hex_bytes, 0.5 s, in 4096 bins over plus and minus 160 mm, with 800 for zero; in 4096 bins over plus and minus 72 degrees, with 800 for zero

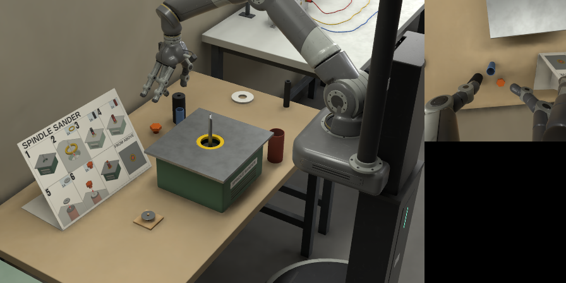R -131 1185 2122, 1 100 -1, -66 0 -75, 64, tips 0 -45 176, 30 125 157, 0 42 178, -30 123 159. Base. Camera 2119, 0 56 83, 100 0 0

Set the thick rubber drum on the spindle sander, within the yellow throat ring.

52A45EA457FF80684094A800800800800800800800800800800800800800800800
